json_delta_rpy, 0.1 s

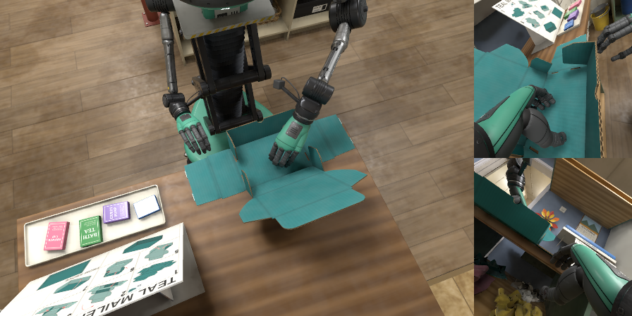R 318 -177 758, 86 17 -48, 47 9 88, 50, tips 15 15 124, 21 79 125, 4 79 125, -13 80 121, -27 82 109. L 424 42 818, 1 -1 -100, -62 78 -1, 63, tips 15 -8 125, 21 -85 126, 4 -86 125, -12 -86 122, -28 -88 109. Base. Camera 700 -198 1598, -35 12 -93, 32 95 1

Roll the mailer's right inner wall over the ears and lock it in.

{"right": {"position": {"x": 11.9, "y": -0.1, "z": -4.6}, "rotation": {"roll": 0.2, "pitch": -1.3, "yaw": 0.0}, "grip": 0.57, "thumb": {"thumb_x": 0.0, "thumb_y": -1.4, "thumb_z": 0.0}, "index": {"index_x": 0.0, "index_y": 0.9, "index_z": 0.0}, "middle": {"middle_x": 0.0, "middle_y": 1.5, "middle_z": 0.0}, "ring": {"ring_x": 0.0, "ring_y": 1.0, "ring_z": 0.0}, "little": {"little_x": 0.0, "little_y": 1.5, "little_z": 0.0}}, "left": {"grip": 0.63}}
